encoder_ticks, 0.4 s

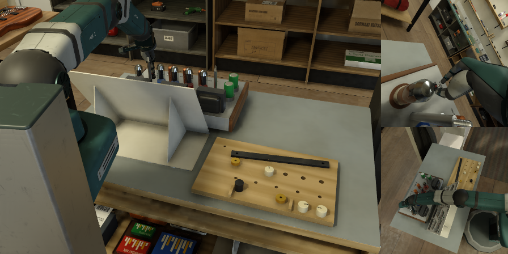R joints 0 82 42 16 -16, 838 7 108, 7 -17 -98, 97 22 3, 8, tips 15 31 125, 15 62 126, 6 44 74. Torso joints 789. Base. Camera -436 -345 767, 80 13 -59, 14 -99 -3
2047,2984,2525,2228,1865,8,15,31,125,15,62,126,6,44,74,789,0,0,2048

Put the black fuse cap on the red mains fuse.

2046,2875,2606,2256,1865,7,15,31,125,15,63,126,6,44,73,789,0,0,2048
